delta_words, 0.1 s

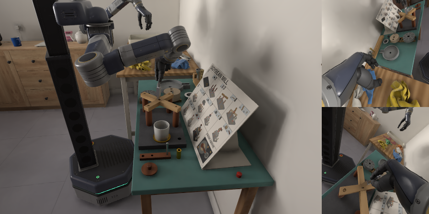R -9 323 796, -11 99 9, -28 -12 95, 0, tips 14 38 123, 24 50 125, 7 55 125, -10 43 56, -22 42 51. L -115 200 1424, 0 100 0, -78 0 62, 40, tips 15 -19 124, 24 -74 125, 7 -74 125, -10 -40 66, -21 -39 60. Base. Camera 1301, 0 51 86, 100 1 0

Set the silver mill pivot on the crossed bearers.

R right 0 cw 4 tipright 1 open 1t500509497i499498499m499491496r500500500l500500500 L right 0 open 1t500500500r500500500l500500500 B500500500
